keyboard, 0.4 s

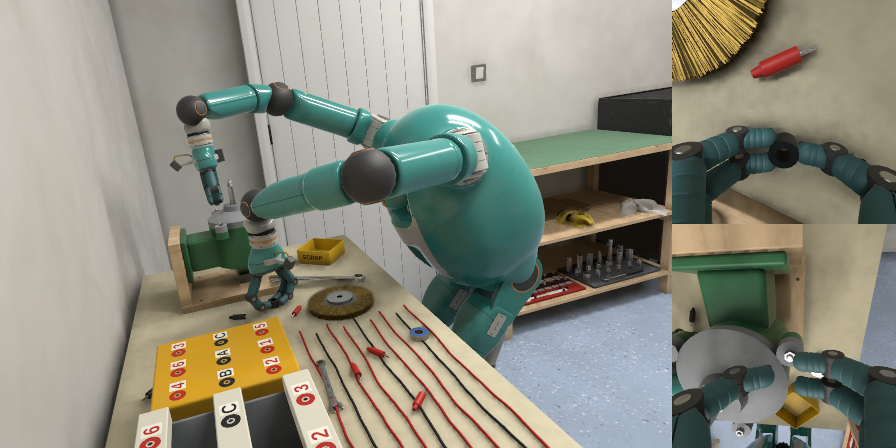R -332 279 1185, 10 99 -8, -31 10 94, 15, tips 0 -17 130, 12 15 130, -12 16 130. L -195 479 990, -1 100 0, -68 0 -74, 14, tips 0 18 129, 12 -14 131, -12 -13 130. Base. Camera 1282, -3 29 96, 99 12 0

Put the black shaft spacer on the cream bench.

L> f3 x14 thumb 0 0 2 index 0 1 -1
